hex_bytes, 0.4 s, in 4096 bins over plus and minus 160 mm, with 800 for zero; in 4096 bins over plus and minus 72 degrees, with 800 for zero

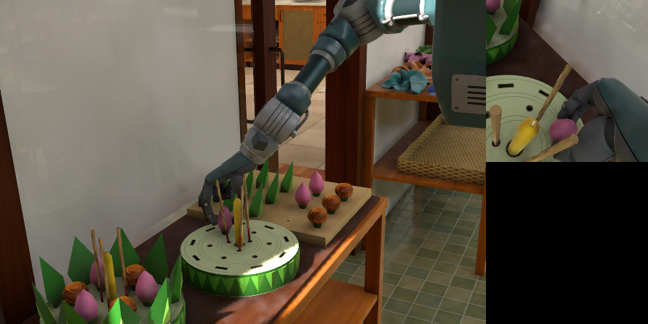R -58 511 1098, -3 99 -17, -99 0 17, 26, tips 15 25 124, 24 66 125, 6 67 125, -10 42 61, -21 40 55. Base. Camera 601, -1 34 94, 100 4 0

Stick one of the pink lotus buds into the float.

800800800800800800E347F27F87FB800800800800800800800800800800800800800800800
